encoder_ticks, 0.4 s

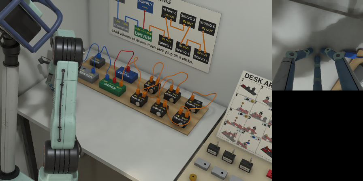R joints -46 15 97 -4 62 63, 327 345 19, -12 3 -99, 96 -27 -12, 21, tips 0 -23 146, 15 9 149, -13 7 149. Torso joints 55. Base. Camera -636 -673 1152, 66 40 -64, 56 -83 5
1525,2219,3150,2000,2753,2768,21,0,-23,146,15,9,149,-13,7,149,55,0,0,2048

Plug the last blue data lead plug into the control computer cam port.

1527,2222,3146,2001,2756,2766,17,0,-23,147,11,6,149,-13,6,149,55,0,0,2048
